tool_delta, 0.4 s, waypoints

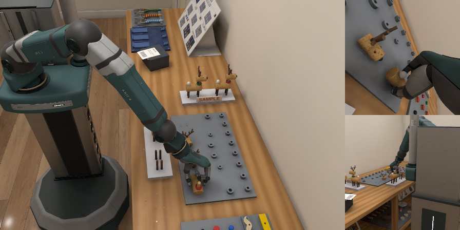R 105 855 527, 2 91 -41, 100 1 6, 18, tips 16 22 125, 15 68 126, 7 44 74. Base. Camera 1707, 1 71 71, 100 -2 0

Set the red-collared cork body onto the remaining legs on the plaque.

R499500495500500500484t501514497i502487496m500500496 B500500500
